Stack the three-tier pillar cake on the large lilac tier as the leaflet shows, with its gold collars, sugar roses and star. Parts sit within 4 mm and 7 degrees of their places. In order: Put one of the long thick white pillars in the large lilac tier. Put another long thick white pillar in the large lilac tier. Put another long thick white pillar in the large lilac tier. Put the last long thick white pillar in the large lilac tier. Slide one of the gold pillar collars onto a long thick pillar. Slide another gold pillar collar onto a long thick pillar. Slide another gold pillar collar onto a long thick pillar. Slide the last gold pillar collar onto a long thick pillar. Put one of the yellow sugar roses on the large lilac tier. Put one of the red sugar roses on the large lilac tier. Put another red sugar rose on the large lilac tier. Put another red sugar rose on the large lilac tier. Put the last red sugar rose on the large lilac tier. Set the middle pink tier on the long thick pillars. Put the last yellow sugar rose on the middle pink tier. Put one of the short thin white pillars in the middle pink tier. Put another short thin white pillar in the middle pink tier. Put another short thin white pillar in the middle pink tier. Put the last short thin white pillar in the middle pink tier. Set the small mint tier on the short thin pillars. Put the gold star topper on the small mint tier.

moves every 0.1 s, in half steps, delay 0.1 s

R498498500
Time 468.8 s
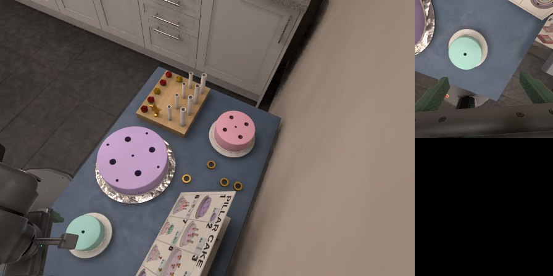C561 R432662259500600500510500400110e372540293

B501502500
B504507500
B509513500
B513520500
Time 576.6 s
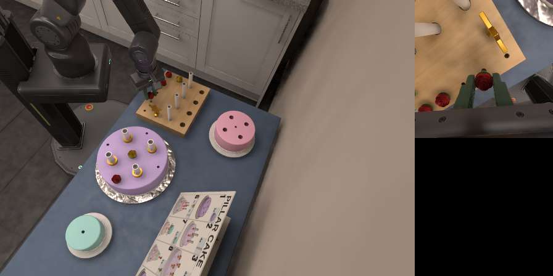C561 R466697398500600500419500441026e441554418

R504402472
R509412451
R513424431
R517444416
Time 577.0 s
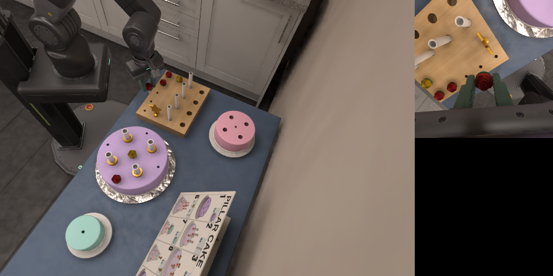C561 R467676390500600500419500441026e420545419

R519464405
R521480398
R521492396
R521496396
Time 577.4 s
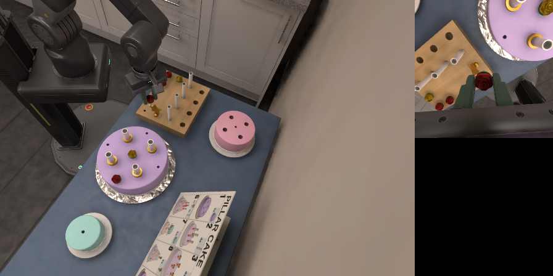C561 R472669369500600501419500441026e420546413

R521498396
R521498396
R521498396
R519504399
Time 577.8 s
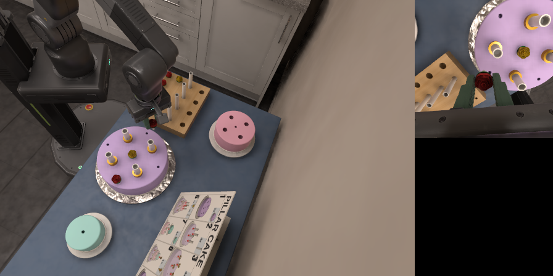C561 R476669345500600501419500441026e428551401

R518514403
R516540420
R511562444
R506558472
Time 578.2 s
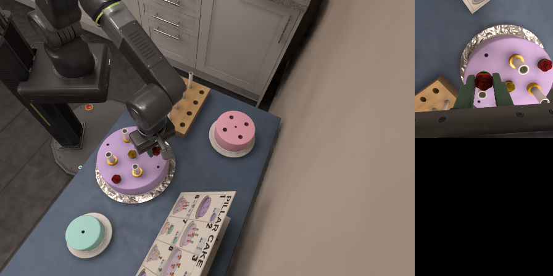C561 R480675326499600501419500441026e436559387

R500540492
R496520501
hold
R499498502
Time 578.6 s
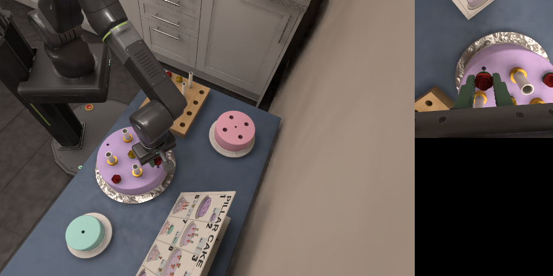C561 R481683323500600500419500441026e441564382

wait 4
R499496502
hold
hold
hold
